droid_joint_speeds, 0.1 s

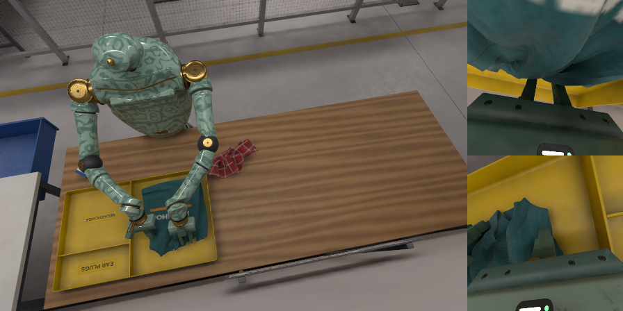R joints 65 14 -59 68 57 -80 -110, 672 -90 25, 51 10 -86, 1 -99 -11, 0. L joints 80 5 -87 47 62 -62 -107, 720 68 25, 59 -1 -81, 0 100 -2, 29. Torso joints 288. Base. Camera 852 290 1137, -42 5 -91, 18 98 -3

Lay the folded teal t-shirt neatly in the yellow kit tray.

[0.00, 0.00, 0.00, 0.00, 0.00, 0.00, 0.00, 0.98, 0.00, 0.00, 0.00, 0.01, -0.01, -0.01, 0.02, 0.83, 0.000, 0.000, 0.000, 0.00]
